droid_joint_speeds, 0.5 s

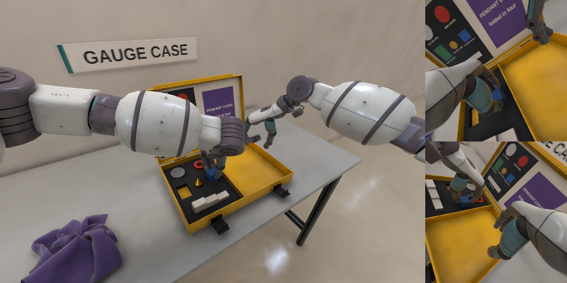R joints 108 46 -74 86 98 -64 -29, 829 -180 131, 0 -1 -100, 44 90 -1, 55, tips 22 20 153, 30 96 154, 6 96 154. L joints 127 23 -108 107 58 -89 117, 734 -6 69, -1 0 -100, -87 -49 1, 31, tips 21 -33 152, 33 -84 154, 8 -84 154. Torso joints 396. Base. Head 0 35. Camera 238 -1 544, 82 0 -57, -1 -100 0

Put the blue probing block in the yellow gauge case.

[0.00, 0.00, 0.00, 0.00, 0.00, 0.00, 0.00, 0.53, 0.000, 0.000, 0.000, 0.000, 0.000, 0.000, 0.000, 0.000, 0.000, -0.03, -0.01, -0.05, -0.02, -0.04, 0.04, 0.03, 0.87, 0.000, 0.000, 0.000, 0.000, 0.000, 0.000, 0.000, 0.000, 0.000, 0.001, 0.000, 0.000, 0.000, 0.00, 0.00]
